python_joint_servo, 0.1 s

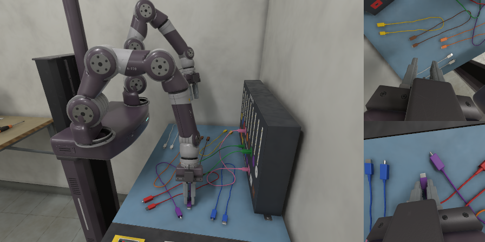R joints -15 28 55 86 -58 26 155, 382 -191 16, 4 -38 -92, -100 -9 -1, 15. L joints 30 5 6 130 23 36 -90, 339 290 256, 18 -16 -97, -68 -74 -1, 30. Torso joints 732. Base. Camera 464 -731 562, -17 90 -40, 98 17 -3
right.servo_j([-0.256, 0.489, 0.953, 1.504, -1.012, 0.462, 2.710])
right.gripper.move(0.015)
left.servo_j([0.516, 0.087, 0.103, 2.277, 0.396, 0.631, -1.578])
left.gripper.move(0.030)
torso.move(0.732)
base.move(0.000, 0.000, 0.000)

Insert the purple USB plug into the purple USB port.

right.servo_j([-0.254, 0.493, 0.959, 1.495, -1.022, 0.459, 2.719])
right.gripper.move(0.000)
left.servo_j([0.515, 0.087, 0.102, 2.276, 0.395, 0.633, -1.575])
